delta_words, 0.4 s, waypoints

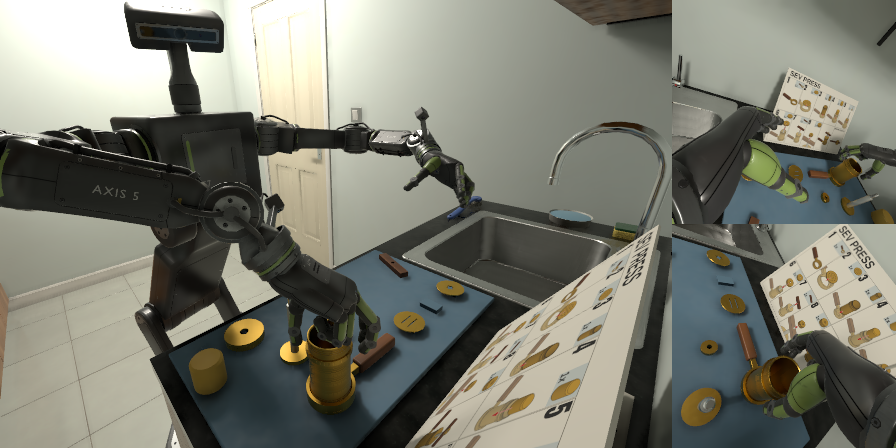R -16 310 341, -1 100 1, 100 1 -7, 78, tips 15 0 124, 24 93 125, 6 94 125, -10 40 66, -22 39 60. L 208 185 643, -53 43 -73, -81 0 59, 96, tips 15 12 123, 21 -106 124, 4 -106 125, -13 -107 122, -28 -104 102. Base. Camera 420, -1 37 93, 100 3 0

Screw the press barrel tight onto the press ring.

R up 1 near 2 ccw 32 close 1t500500500i500500500m500500500l500500500 L right 0 tipaway 0t500500500 B500500500
